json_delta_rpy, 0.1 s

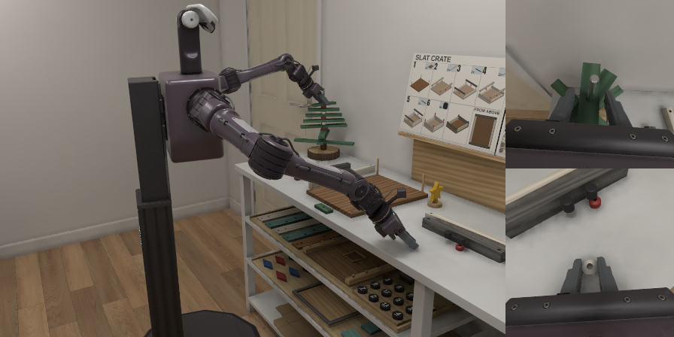R 609 -469 17, 67 -22 -71, -31 -95 0, 22. L 749 514 275, 69 12 -71, 18 -98 0, 44. Base. Camera -155 -1566 668, 24 92 -30, 96 -26 -4

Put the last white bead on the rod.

{"right": {"grip": 0.00}, "left": {"position": {"x": -6.7, "y": -1.9, "z": 5.0}}}
